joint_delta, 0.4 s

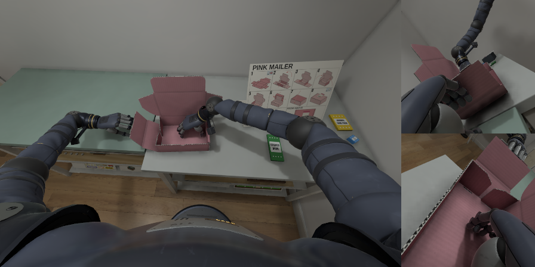R joints 62 11 -90 67 93 -47 -49, 505 71 818, 1 -2 -100, -7 100 -2, 80, tips 15 -1 124, 21 94 125, 4 95 125, -12 95 122, -27 94 107. L joints 32 48 -38 45 136 -94 -114, 474 347 864, 5 -63 -77, -7 77 -63, 46, tips 15 -16 124, 21 -77 126, 4 -77 125, -12 -78 122, -27 -80 109. Torso joints 760. Base. Head 4 58. Camera 116 3 1457, 53 3 -85, 6 -100 0

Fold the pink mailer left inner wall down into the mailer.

R499486491478495493503505t499500500i500501500m499508502r500500500l500502499 L473484504581566546531500t500500500i500500500m500500500r500500500l500500500 B500500500 E499499
